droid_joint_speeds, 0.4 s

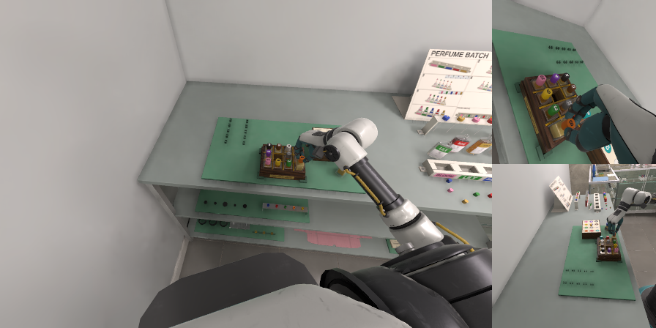R joints -3 45 119 46 -68 5, 436 -339 116, 2 5 -100, 96 27 4, 10, tips 15 34 124, 24 59 126, 6 59 125, -10 43 56, -22 42 51. Torso joints 439. Base. Camera 62 -26 674, 58 -16 -80, -28 -96 0

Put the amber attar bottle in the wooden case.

[-0.03, -0.14, -0.11, -0.08, 0.06, -0.14, 1.00, 0.005, 0.002, 0.001, 0.000, 0.000, 0.000, 0.000, 0.000, 0.000, 0.000, 0.000, 0.000, 0.000, 0.000, 0.000, 0.000, 0.000, 0.000, 0.000]
